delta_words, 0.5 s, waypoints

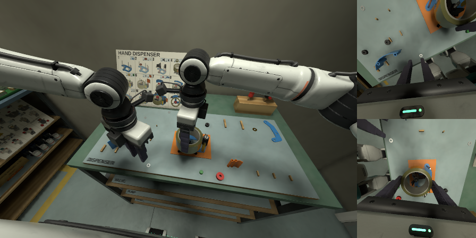R 39 364 265, 1 100 1, 31 -1 95, 99. L -134 379 199, -1 100 0, 88 1 -48, 29. Base. Head 8 45. Camera 465, 0 71 70, 100 0 0

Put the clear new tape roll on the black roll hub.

R down 12 close 7 L right 0 tipaway 0 B500500500
